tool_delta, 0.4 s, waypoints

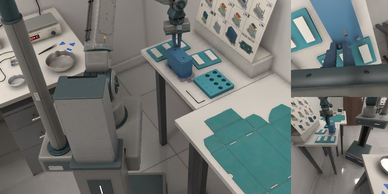R 83 985 1330, 0 100 1, -99 0 -16, 11. Base. Camera 1899, -4 70 71, 100 6 0

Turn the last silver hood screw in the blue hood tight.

R500500500500500418500 B500500500
